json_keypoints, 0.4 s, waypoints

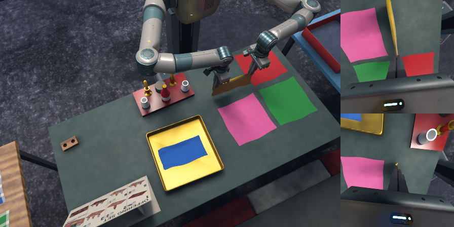R 550 -123 156, -1 0 -100, -100 6 1, 2. L 563 92 157, -1 0 -100, -100 5 1, 2. Base. Camera 1060 -575 1274, -38 13 -92, 41 91 -4
{"right": {"points": [552.0, -123.4, 276.4, 561.4, -123.9, 156.3, 539.4, -122.7, 156.6]}, "left": {"points": [563.5, 92.8, 277.4, 551.5, 92.9, 157.5, 573.6, 91.8, 157.3]}, "base": [0.0, 0.0, 0.000]}

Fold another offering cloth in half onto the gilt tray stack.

{"right": {"points": [634.9, -128.3, 298.2, 646.6, -129.1, 178.3, 623.8, -127.8, 178.2]}, "left": {"points": [646.6, 88.5, 299.3, 635.5, 89.0, 179.3, 658.4, 87.8, 179.3]}, "base": [0.0, 0.2, 0.000]}
